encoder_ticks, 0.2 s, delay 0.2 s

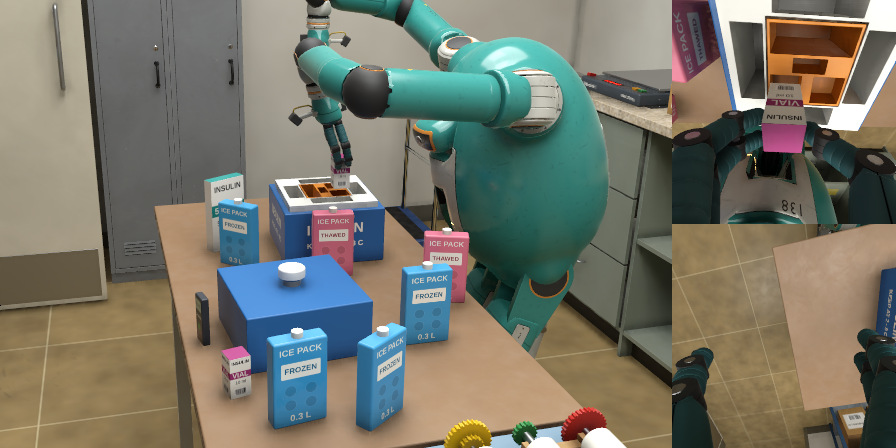R joints 87 102 -58 111 110 -99 -56, 371 -400 1096, 0 0 -100, 0 100 0, 126, tips 0 -75 146, 12 74 147, -12 74 147. L joints 101 38 -70 98 -69 94 -1, 365 4 1014, -27 -3 -96, 11 -99 0, 30, tips 0 23 145, 12 -24 146, -12 -23 146. Torso joints 472. Base. Camera 598 1739 1504, -12 -93 -34, -99 12 1
3034,3209,1390,3315,3303,925,1407,126,0,-75,146,12,74,147,-12,74,147,3193,2479,1256,3161,1268,3119,2033,30,0,23,145,12,-24,146,-12,-23,146,472,0,0,2048

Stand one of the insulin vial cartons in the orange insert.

3033,3209,1390,3315,3304,926,1407,126,0,-75,146,12,74,147,-12,74,147,3189,2477,1254,3162,1262,3114,2031,15,0,11,141,12,-14,144,-12,-14,144,472,0,0,2048
